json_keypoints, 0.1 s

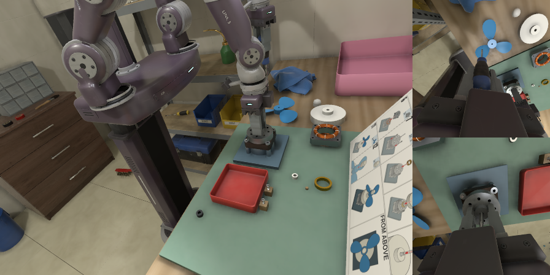R 398 -21 105, 1 0 -100, -2 -100 0, 28. L 352 243 256, 0 0 -100, 77 -63 0, 29. Base. Camera 584 -545 497, -49 66 -57, 87 43 -24
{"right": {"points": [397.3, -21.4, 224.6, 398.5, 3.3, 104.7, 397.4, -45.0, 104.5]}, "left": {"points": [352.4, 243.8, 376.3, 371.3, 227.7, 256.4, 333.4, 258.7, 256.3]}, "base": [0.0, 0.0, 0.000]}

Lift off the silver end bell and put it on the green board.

{"right": {"points": [397.7, -21.5, 252.2, 398.4, -10.8, 132.2, 398.0, -31.1, 132.1]}, "left": {"points": [352.7, 243.8, 376.4, 360.6, 236.8, 256.5, 344.8, 249.7, 256.4]}, "base": [0.0, 0.2, 0.000]}
